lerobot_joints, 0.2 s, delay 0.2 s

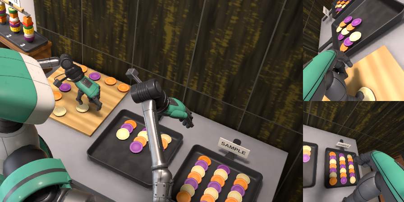R joints 102 52 -61 117 -103 103 -120, 436 -155 396, 0 0 -100, 100 0 0, 96, tips 15 -12 123, 21 106 124, 4 106 125, -13 107 122, -28 104 102. L joints -7 63 5 112 85 -63 -42, 411 324 63, 4 3 -100, -59 81 0, 41, tips 15 -8 117, 15 -85 118, 6 -43 74, -10 -40 66, -21 -39 60. Torso joints 320. Base. Camera -120 -788 1278, 44 58 -68, 85 -52 10
{"right_j1.pos": 101.8, "right_j2.pos": 51.7, "right_j3.pos": -61.3, "right_j4.pos": 117.4, "right_j5.pos": -102.8, "right_j6.pos": 102.7, "right_j7.pos": -120.0, "right_grip.pos": 100, "right_thumb_x.pos": 14.9, "right_thumb_y.pos": -12.0, "right_thumb_z.pos": 123.1, "right_index_x.pos": 21.1, "right_index_y.pos": 105.6, "right_index_z.pos": 124.2, "right_middle_x.pos": 3.9, "right_middle_y.pos": 106.3, "right_middle_z.pos": 125.3, "right_ring_x.pos": -12.6, "right_ring_y.pos": 106.7, "right_ring_z.pos": 121.6, "right_little_x.pos": -28.1, "right_little_y.pos": 104.4, "right_little_z.pos": 102.2, "left_j1.pos": -7.3, "left_j2.pos": 63.4, "left_j3.pos": 4.8, "left_j4.pos": 111.5, "left_j5.pos": 85.0, "left_j6.pos": -62.9, "left_j7.pos": -42.1, "left_grip.pos": 43, "left_thumb_x.pos": 14.8, "left_thumb_y.pos": -8.0, "left_thumb_z.pos": 117.2, "left_index_x.pos": 15.2, "left_index_y.pos": -84.9, "left_index_z.pos": 118.4, "left_middle_x.pos": 6.3, "left_middle_y.pos": -43.2, "left_middle_z.pos": 73.8, "left_ring_x.pos": -9.9, "left_ring_y.pos": -40.4, "left_ring_z.pos": 66.2, "left_little_x.pos": -21.4, "left_little_y.pos": -39.4, "left_little_z.pos": 59.9, "t1.pos": 320.3, "forward.pos": 0.0, "left.pos": 0.0, "turn_left.pos": 0.0}

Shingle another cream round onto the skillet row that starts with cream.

{"right_j1.pos": 101.8, "right_j2.pos": 51.8, "right_j3.pos": -61.3, "right_j4.pos": 117.4, "right_j5.pos": -102.8, "right_j6.pos": 102.7, "right_j7.pos": -120.1, "right_grip.pos": 100, "right_thumb_x.pos": 14.9, "right_thumb_y.pos": -12.0, "right_thumb_z.pos": 123.1, "right_index_x.pos": 21.1, "right_index_y.pos": 105.6, "right_index_z.pos": 124.3, "right_middle_x.pos": 3.9, "right_middle_y.pos": 106.3, "right_middle_z.pos": 125.3, "right_ring_x.pos": -12.6, "right_ring_y.pos": 106.7, "right_ring_z.pos": 121.6, "right_little_x.pos": -28.2, "right_little_y.pos": 104.3, "right_little_z.pos": 102.2, "left_j1.pos": -11.6, "left_j2.pos": 62.9, "left_j3.pos": 9.5, "left_j4.pos": 105.7, "left_j5.pos": 89.9, "left_j6.pos": -65.2, "left_j7.pos": -49.9, "left_grip.pos": 43, "left_thumb_x.pos": 14.8, "left_thumb_y.pos": -7.9, "left_thumb_z.pos": 117.1, "left_index_x.pos": 15.2, "left_index_y.pos": -85.0, "left_index_z.pos": 118.4, "left_middle_x.pos": 6.3, "left_middle_y.pos": -43.3, "left_middle_z.pos": 73.5, "left_ring_x.pos": -9.9, "left_ring_y.pos": -40.4, "left_ring_z.pos": 66.3, "left_little_x.pos": -21.1, "left_little_y.pos": -39.4, "left_little_z.pos": 60.0, "t1.pos": 320.3, "forward.pos": 0.0, "left.pos": 0.0, "turn_left.pos": 0.0}
